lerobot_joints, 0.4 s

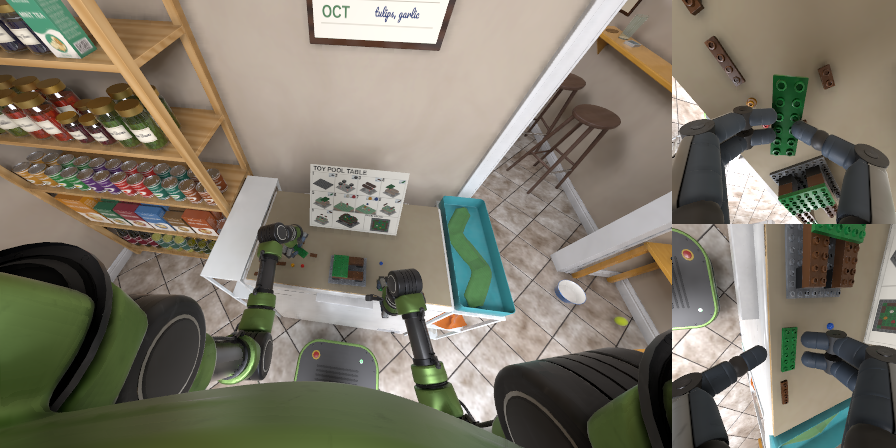R joints -16 -20 117 7 -110 9, 353 -127 105, 42 14 -90, 90 9 43, 33, tips 0 -26 129, 12 25 131, -12 25 131. L joints 7 -3 97 26 -63 137, 503 228 82, 0 1 -100, 86 -51 0, 14, tips 0 16 130, 12 -15 131, -12 -15 131. Torso joints 804. Base. Camera 101 9 947, 54 7 -84, 13 -99 0
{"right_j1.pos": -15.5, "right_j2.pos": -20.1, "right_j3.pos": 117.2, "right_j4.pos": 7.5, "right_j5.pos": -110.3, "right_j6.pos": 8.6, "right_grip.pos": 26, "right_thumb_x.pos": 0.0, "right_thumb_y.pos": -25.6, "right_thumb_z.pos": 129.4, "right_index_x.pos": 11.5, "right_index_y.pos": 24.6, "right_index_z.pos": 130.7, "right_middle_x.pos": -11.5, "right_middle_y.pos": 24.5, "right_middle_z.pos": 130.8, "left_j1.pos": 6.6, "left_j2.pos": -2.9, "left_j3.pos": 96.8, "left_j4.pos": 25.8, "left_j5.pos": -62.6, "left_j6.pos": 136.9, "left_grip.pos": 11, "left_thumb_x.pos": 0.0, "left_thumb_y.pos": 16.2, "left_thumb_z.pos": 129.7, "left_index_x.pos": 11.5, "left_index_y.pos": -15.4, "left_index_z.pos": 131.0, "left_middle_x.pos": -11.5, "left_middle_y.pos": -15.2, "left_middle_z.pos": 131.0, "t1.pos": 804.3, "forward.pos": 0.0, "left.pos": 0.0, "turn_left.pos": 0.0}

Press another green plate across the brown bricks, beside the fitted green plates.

{"right_j1.pos": -18.4, "right_j2.pos": -22.7, "right_j3.pos": 116.0, "right_j4.pos": -32.0, "right_j5.pos": -101.9, "right_j6.pos": -40.8, "right_grip.pos": 26, "right_thumb_x.pos": 0.0, "right_thumb_y.pos": -25.1, "right_thumb_z.pos": 129.3, "right_index_x.pos": 11.5, "right_index_y.pos": 24.7, "right_index_z.pos": 130.6, "right_middle_x.pos": -11.5, "right_middle_y.pos": 24.6, "right_middle_z.pos": 130.7, "left_j1.pos": -3.6, "left_j2.pos": -2.7, "left_j3.pos": 97.8, "left_j4.pos": 30.8, "left_j5.pos": -68.6, "left_j6.pos": 127.6, "left_grip.pos": 0, "left_thumb_x.pos": 0.0, "left_thumb_y.pos": 8.2, "left_thumb_z.pos": 124.6, "left_index_x.pos": 11.5, "left_index_y.pos": -9.4, "left_index_z.pos": 128.0, "left_middle_x.pos": -11.5, "left_middle_y.pos": -9.2, "left_middle_z.pos": 128.0, "t1.pos": 804.3, "forward.pos": 0.2, "left.pos": 0.1, "turn_left.pos": 0.0}
